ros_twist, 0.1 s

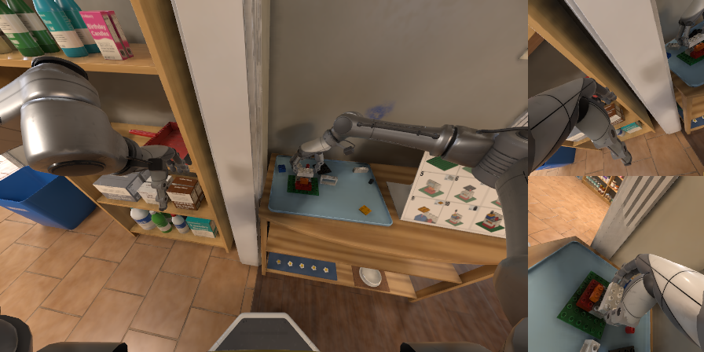R 653 -168 74, 0 0 -100, 15 99 0, 57, tips 12 14 134, 26 87 135, 7 87 135, -11 47 60. L 433 225 230, 0 0 -100, -100 0 0, 104, tips 9 10 133, 25 -112 135, 6 -113 135, -11 -113 131. Base. Camera 137 1 563, 70 0 -71, 0 -100 0

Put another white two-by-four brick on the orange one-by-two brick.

right_twist: {linear: {x: -0.004, y: -0.008, z: -0.015}, angular: {x: 0.00, y: 0.00, z: 0.00}}
right_gripper: {position: 0.042}
right_thumb: {thumb_x: -0.010, thumb_y: 0.000, thumb_z: 0.002}
right_index: {index_x: 0.000, index_y: 0.000, index_z: 0.000}
right_middle: {middle_x: 0.000, middle_y: 0.000, middle_z: 0.000}
right_ring: {ring_x: 0.000, ring_y: 0.000, ring_z: 0.000}
left_twist: {linear: {x: 0.000, y: 0.000, z: 0.000}, angular: {x: 0.00, y: 0.00, z: 0.00}}
left_gripper: {position: 0.104}
left_thumb: {thumb_x: 0.000, thumb_y: 0.000, thumb_z: 0.000}
left_index: {index_x: 0.000, index_y: 0.000, index_z: 0.000}
left_middle: {middle_x: 0.000, middle_y: 0.000, middle_z: 0.000}
left_ring: {ring_x: 0.000, ring_y: 0.000, ring_z: 0.000}
cmd_vel: {linear: {x: 0.000, y: 0.000}, angular: {z: 0.00}}
